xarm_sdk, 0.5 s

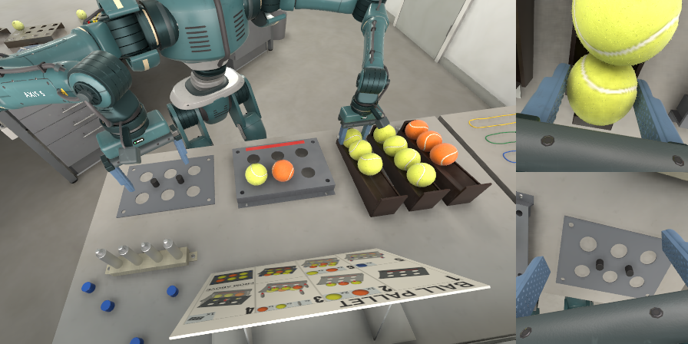R 399 -318 239, 0 0 -100, 0 -100 0, 110. L 470 251 47, 0 0 -100, -46 -89 0, 61. Base. Camera 791 -307 626, -53 31 -79, 57 82 -6
right.set_servo_cartesian([399.2, -318.4, 239.0, -180.0, 0.0, 0.0])
right.set_gripper_position(850)
left.set_servo_cartesian([470.2, 250.8, 46.7, 180.0, -0.2, -27.1])
left.set_gripper_position(471)
base.move(0.0, 0.0, 0.0)

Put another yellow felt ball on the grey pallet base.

left.set_servo_cartesian([469.9, 250.7, 79.0, 179.9, -0.3, -27.1])
left.set_gripper_position(428)
base.move(-0.1, 0.1, 0.0)
